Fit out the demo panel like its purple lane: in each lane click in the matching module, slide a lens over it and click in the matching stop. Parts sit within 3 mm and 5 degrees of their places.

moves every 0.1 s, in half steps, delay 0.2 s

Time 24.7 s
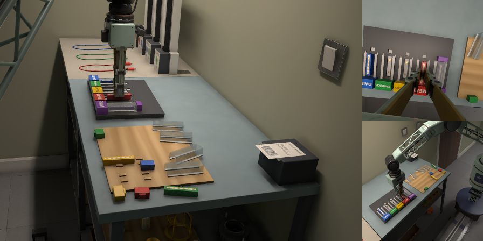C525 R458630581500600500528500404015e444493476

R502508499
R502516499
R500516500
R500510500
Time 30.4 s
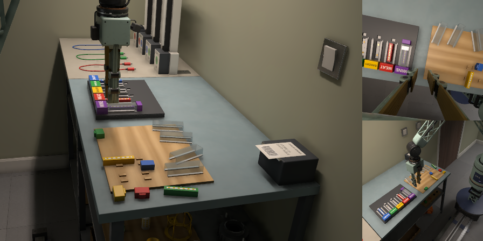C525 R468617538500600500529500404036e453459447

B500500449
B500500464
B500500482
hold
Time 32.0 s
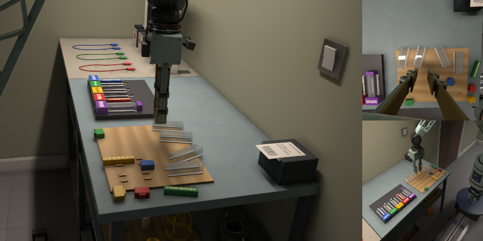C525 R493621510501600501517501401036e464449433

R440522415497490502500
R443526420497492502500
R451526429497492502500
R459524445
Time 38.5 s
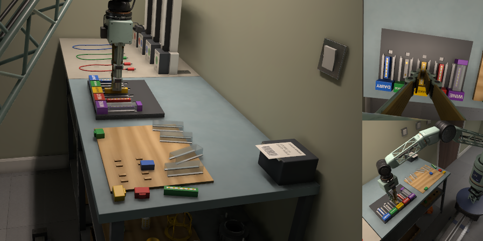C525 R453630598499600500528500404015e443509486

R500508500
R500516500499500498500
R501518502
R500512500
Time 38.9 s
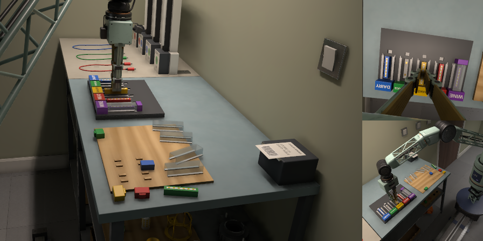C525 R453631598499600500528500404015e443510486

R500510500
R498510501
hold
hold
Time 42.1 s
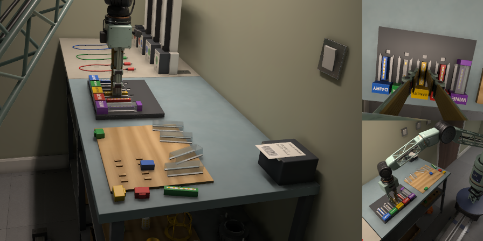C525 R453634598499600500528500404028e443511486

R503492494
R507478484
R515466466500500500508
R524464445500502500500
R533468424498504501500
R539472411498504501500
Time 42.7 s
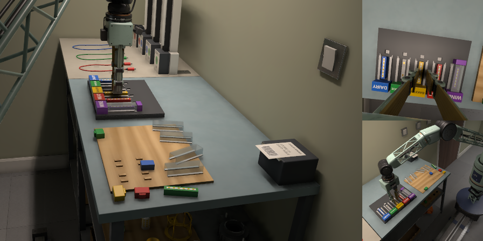C525 R455629593500600500528501404028e445501481

R541476406497506499500
R543480402497506499500
R543484402496506500500
R545488401496506500500
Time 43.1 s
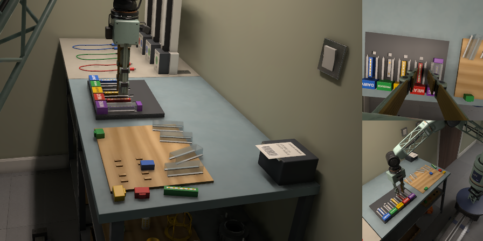C525 R463624574500600502524502403036e449481468

R542490400496506500500
R544492399496506500500
R545494401495506499500
R545494401495506499500
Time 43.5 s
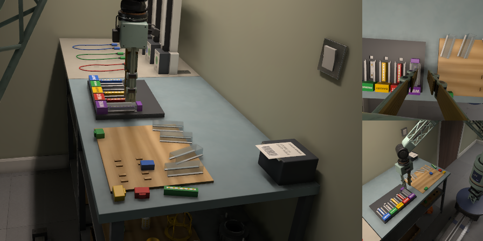C525 R472622553499600502520502402036e454467455

R543496402495506499500
R545498401496506500500
R545500401496506500500
R544500399496506500500
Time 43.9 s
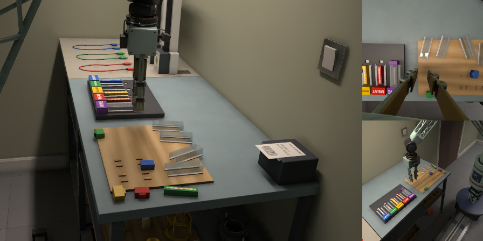C525 R481621532500600502516502401036e459456444

R543500402495506499500
R543502402495506499500
R545504401495506499500
R545506401496506500500
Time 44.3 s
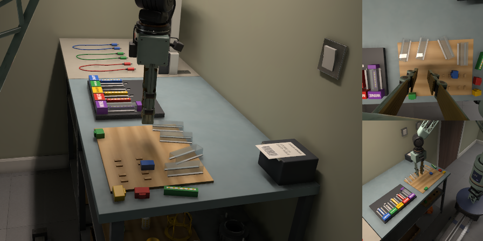C525 R490621510500600502511502401036e464449432

R545508401496506500500
R545508401495506499500
R543510402495506499500
R543514402496506498500
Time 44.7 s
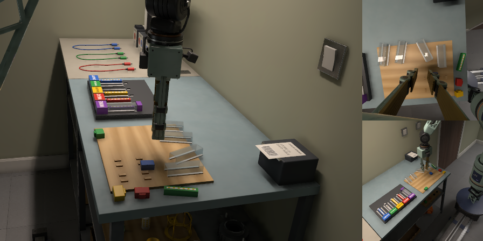C525 R499622489499600501507502400036e470443422

R544518404497506499500
R542522405
R539526415495504499500
R533530428
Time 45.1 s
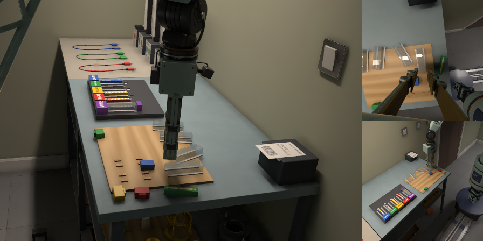C525 R507625468499600502503502400036e477440413

R524532449496502498500
R514530469
R505522488
hold
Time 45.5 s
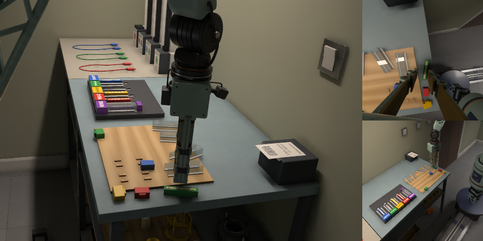C525 R513632454499600501501501400036e483442411

R502502499
hold
hold
hold
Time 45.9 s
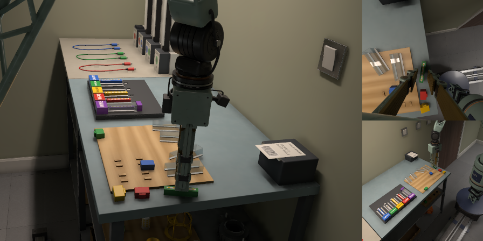C525 R514633453500600500501500400036e484442412

R501510502
R501520502
R501522502
R499514498
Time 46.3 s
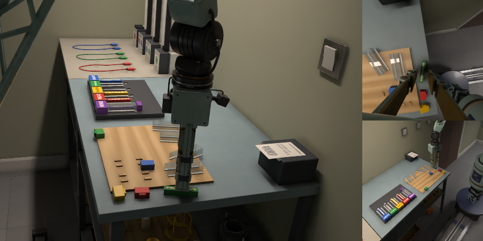C525 R514635453500600500501500400036e485444414

R500508500
R500506500
hold
hold
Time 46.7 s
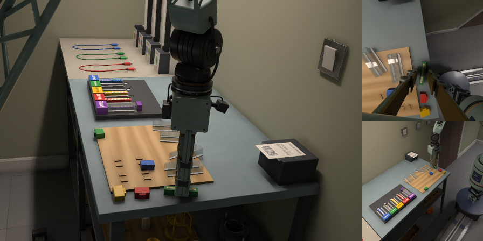C525 R514638454500600500501500400036e486445415

R500498500500500500464
hold
R500500500
hold
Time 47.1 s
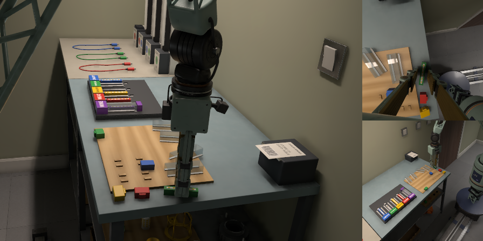C525 R514638453500600500501500400036e486445415

hold
hold
hold
hold
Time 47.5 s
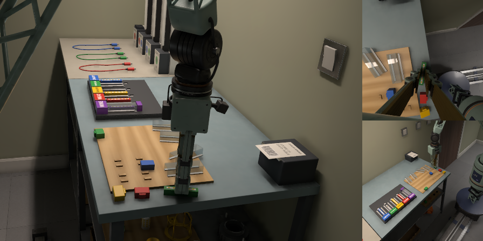C525 R514638453500600500501500400015e486445415

R497480506
R492460518
R480446541500498500500
R471446567500496500500
R462450584498494501500
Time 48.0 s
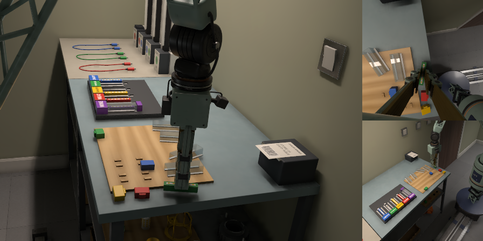C525 R513632456500600500501500400015e481442413

R459458594501494502500
R456468601502494503500
R453472600504492502500
R453476600504492502500
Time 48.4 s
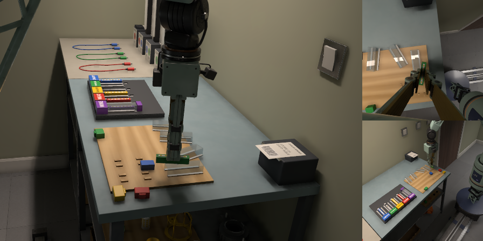C525 R505622474501600498505498400015e471441417

R453478600504492502500
R456482601504492502500
R458484600504494502500
R461488589503494501500
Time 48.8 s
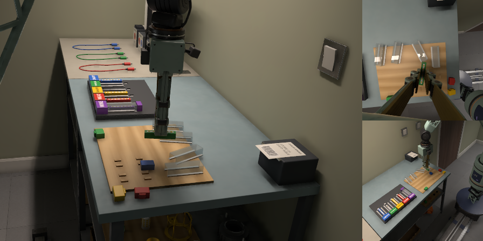C525 R496617495501600498510498401015e465444426

R468492573
R477496552505498501500
R485498534505498501500
R494500517
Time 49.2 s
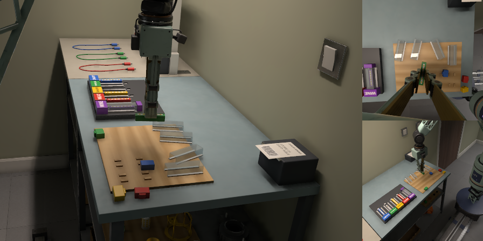C525 R488614512501600498514498401015e461449433

R499500505
hold
hold
B501500500
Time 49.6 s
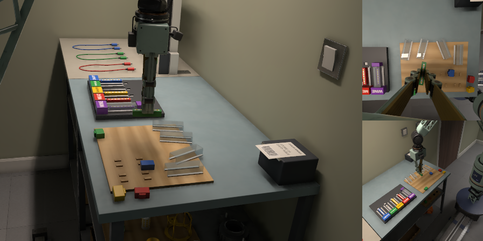C525 R487614516500600500515500401015e460449434

B508503500
B521508500
B536512500
B548516501
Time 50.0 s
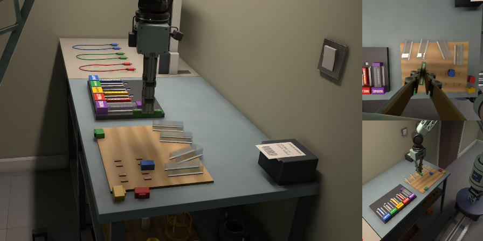C525 R486614517500600501515501401015e459449437

B554519501
B554519500
B549517500
B540514500
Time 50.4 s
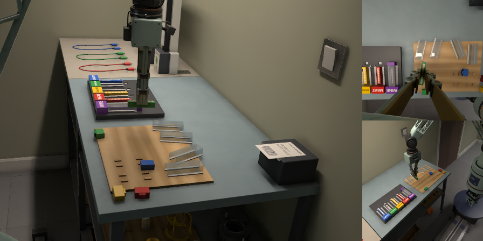C525 R479614538500600500515500401015e452449459

B526509500
B511504500
hold
hold
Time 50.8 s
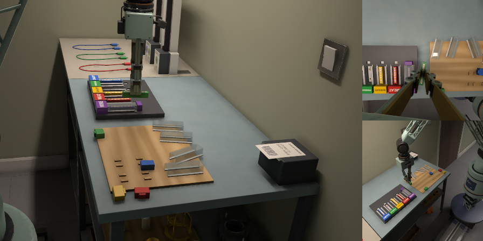C525 R474614553500600499515499401015e448449472

hold
hold
hold
R492502518
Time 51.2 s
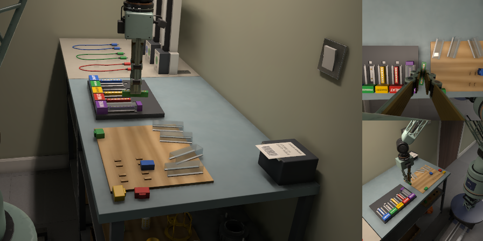C525 R475614553500600500515500401015e448449471

R484506537500498500500
R473512561500496500500
R466514577500496500500
R461516589502494499500
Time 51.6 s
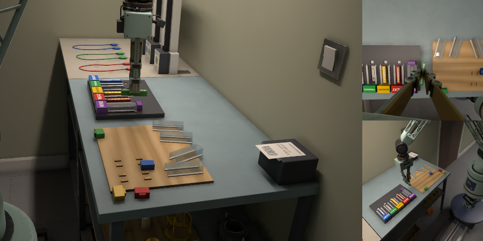C525 R472615558500600500516500401015e447452476

R458518593503492501500
R458518595504494500500
R457520598504494500500
R458522595504492500500
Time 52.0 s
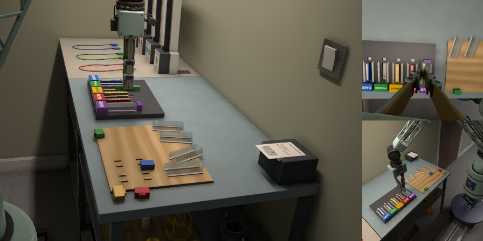C525 R464618577500600498520498402015e442463489

R459524594505492501500
R461524593505494501500
R461524589504494500500
R466526577
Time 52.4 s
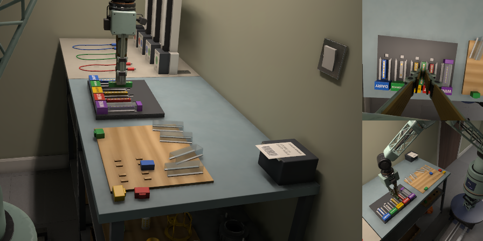C525 R456623597500600498525498403015e438477502

R473524561506496499500
R483522542
R489518525505498501500
R497512511
